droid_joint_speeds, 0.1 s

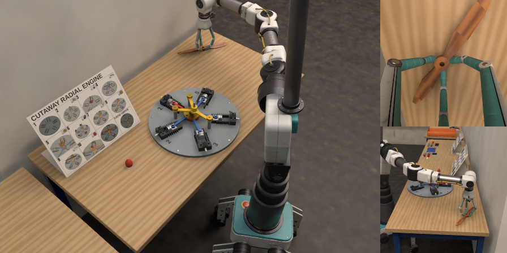R joints 72 87 -67 52 -90 87 25, 423 -767 13, 0 0 -100, -50 87 0, 28, tips 0 -25 199, 16 10 200, -16 9 199. Torso joints 254. Base. Camera 203 957 1346, 11 -64 -76, -99 -16 -1

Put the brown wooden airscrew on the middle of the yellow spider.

[0.02, 0.01, 0.02, 0.02, -0.02, 0.03, 0.01, 0.92, 0.000, 0.000, 0.000, 0.000, 0.000, 0.000, 0.000, 0.000, 0.000, 0.000, 0.000, 0.000, 0.00]
